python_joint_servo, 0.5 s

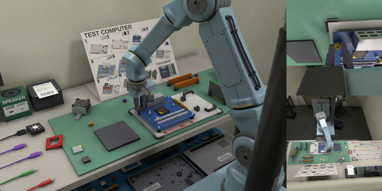R joints -2 28 13 112 -22 47 1, 514 99 53, 1 0 -100, 14 -99 0, 16. Torso joints 464. Base. Camera -257 564 625, 73 -46 -50, -55 -84 -2
arm.servo_j([-0.041, 0.495, 0.230, 1.948, -0.384, 0.828, 0.016])
arm.gripper.move(0.016)
torso.move(0.464)
base.move(0.000, 0.000, 0.000)

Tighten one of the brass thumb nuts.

arm.servo_j([-0.217, 0.497, -0.010, 1.921, -0.216, 0.840, 0.870])
arm.gripper.move(0.009)
torso.move(0.463)
